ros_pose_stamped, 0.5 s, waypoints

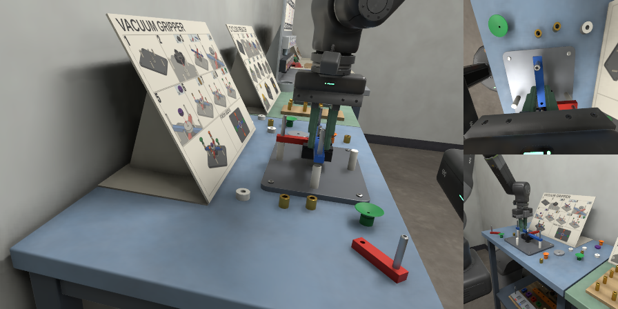R 441 123 74, 0 0 -100, 100 9 0, 15. Camera 426 703 257, 27 -89 -36, -95 -31 5
pose: {position: {x: 0.4405, y: 0.1228, z: 0.0740}, orientation: {x: 0.676, y: 0.737, z: -0.001, w: 0.001}}
gripper: {position: 0.0152}

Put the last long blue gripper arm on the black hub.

pose: {position: {x: 0.4405, y: 0.1222, z: 0.0635}, orientation: {x: 0.680, y: 0.733, z: 0.001, w: 0.001}}
gripper: {position: 0.0081}
